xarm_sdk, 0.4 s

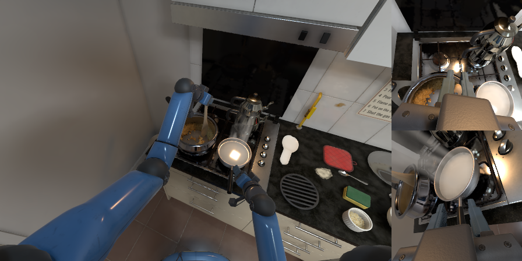R 463 -197 200, 82 8 -57, -32 -76 -56, 42. L 756 -62 365, 54 -46 -71, -64 -77 0, 14. Base. Head 0 50. Camera 108 -1 911, 64 0 -77, 0 -100 0
right.set_servo_cartesian([463.4, -197.0, 200.4, -135.4, -36.6, -53.5])
right.set_gripper_position(383)
left.set_servo_cartesian([755.6, -61.9, 365.3, 179.6, -45.0, -39.5])
left.set_gripper_position(123)
base.move(0.0, 0.0, 0.0)
head.move(0.1, 50.0)

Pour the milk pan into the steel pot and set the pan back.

right.set_servo_cartesian([463.2, -196.7, 200.6, -135.4, -36.6, -53.5])
left.set_servo_cartesian([791.7, -1.8, 365.6, 179.7, -45.2, -39.5])
left.set_gripper_position(2)
head.move(0.2, 49.9)
